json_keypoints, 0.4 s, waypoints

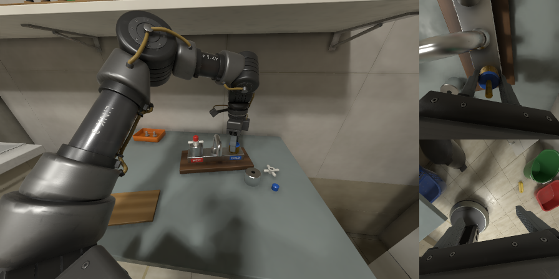R 400 -376 118, 0 0 -100, 0 -100 0, 110. L 581 203 75, 0 0 -100, 98 19 0, 41. Base. Head 31 29. Camera 128 46 367, 75 44 -49, 51 -86 0
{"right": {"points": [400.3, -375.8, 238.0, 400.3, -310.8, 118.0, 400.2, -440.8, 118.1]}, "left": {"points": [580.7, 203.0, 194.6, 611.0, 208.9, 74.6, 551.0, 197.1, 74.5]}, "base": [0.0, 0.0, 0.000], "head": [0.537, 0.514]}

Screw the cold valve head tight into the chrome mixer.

{"right": {"points": [399.9, -375.8, 238.2, 400.0, -310.8, 118.2, 399.9, -440.8, 118.2]}, "left": {"points": [581.0, 202.6, 194.6, 619.8, 209.6, 74.7, 542.9, 195.5, 74.5]}, "base": [0.0, 0.0, 0.001], "head": [0.535, 0.515]}
